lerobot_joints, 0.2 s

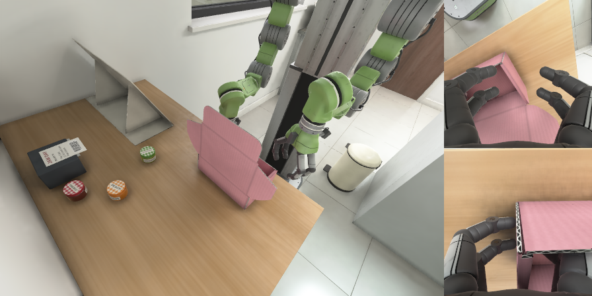R joints -12 -1 25 81 138 121 64, 508 -108 7, 12 3 -99, 6 100 3, 8, tips 19 -9 128, 18 15 127, -18 14 130, -18 -10 130. L joints -7 -11 60 71 116 152 1, 505 149 144, 10 0 -99, 53 85 5, 60, tips 19 38 138, 18 -38 138, -18 -38 139, -18 38 138. Torso joints 733. Base. Camera 981 202 619, -59 -37 -72, -63 77 11
{"right_j1.pos": -11.8, "right_j2.pos": -0.5, "right_j3.pos": 24.5, "right_j4.pos": 81.3, "right_j5.pos": 138.5, "right_j6.pos": 121.0, "right_j7.pos": 63.7, "right_grip.pos": 6, "right_thumb_x.pos": 18.9, "right_thumb_y.pos": -9.0, "right_thumb_z.pos": 128.2, "right_index_x.pos": 18.4, "right_index_y.pos": 14.6, "right_index_z.pos": 126.8, "right_middle_x.pos": -18.4, "right_middle_y.pos": 13.7, "right_middle_z.pos": 129.7, "right_ring_x.pos": -18.4, "right_ring_y.pos": -9.7, "right_ring_z.pos": 129.9, "left_j1.pos": -6.8, "left_j2.pos": -11.1, "left_j3.pos": 60.2, "left_j4.pos": 71.3, "left_j5.pos": 115.6, "left_j6.pos": 152.4, "left_j7.pos": 0.7, "left_grip.pos": 48, "left_thumb_x.pos": 18.8, "left_thumb_y.pos": 38.1, "left_thumb_z.pos": 138.2, "left_index_x.pos": 18.4, "left_index_y.pos": -38.2, "left_index_z.pos": 138.5, "left_middle_x.pos": -18.4, "left_middle_y.pos": -37.7, "left_middle_z.pos": 138.6, "left_ring_x.pos": -18.4, "left_ring_y.pos": 38.2, "left_ring_z.pos": 138.5, "t1.pos": 732.7, "forward.pos": 0.0, "left.pos": 0.0, "turn_left.pos": 0.0}

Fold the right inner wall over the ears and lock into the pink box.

{"right_j1.pos": -12.1, "right_j2.pos": -0.8, "right_j3.pos": 25.7, "right_j4.pos": 81.6, "right_j5.pos": 137.0, "right_j6.pos": 123.2, "right_j7.pos": 62.7, "right_grip.pos": 12, "right_thumb_x.pos": 18.9, "right_thumb_y.pos": -15.6, "right_thumb_z.pos": 129.3, "right_index_x.pos": 18.4, "right_index_y.pos": 20.7, "right_index_z.pos": 127.8, "right_middle_x.pos": -18.4, "right_middle_y.pos": 19.7, "right_middle_z.pos": 129.6, "right_ring_x.pos": -18.4, "right_ring_y.pos": -17.2, "right_ring_z.pos": 129.9, "left_j1.pos": -6.8, "left_j2.pos": -11.2, "left_j3.pos": 60.3, "left_j4.pos": 71.4, "left_j5.pos": 115.6, "left_j6.pos": 152.4, "left_j7.pos": 0.6, "left_grip.pos": 48, "left_thumb_x.pos": 18.8, "left_thumb_y.pos": 37.4, "left_thumb_z.pos": 138.0, "left_index_x.pos": 18.4, "left_index_y.pos": -38.4, "left_index_z.pos": 138.5, "left_middle_x.pos": -18.4, "left_middle_y.pos": -37.6, "left_middle_z.pos": 138.7, "left_ring_x.pos": -18.4, "left_ring_y.pos": 38.4, "left_ring_z.pos": 138.5, "t1.pos": 732.8, "forward.pos": -0.1, "left.pos": 0.0, "turn_left.pos": 0.0}
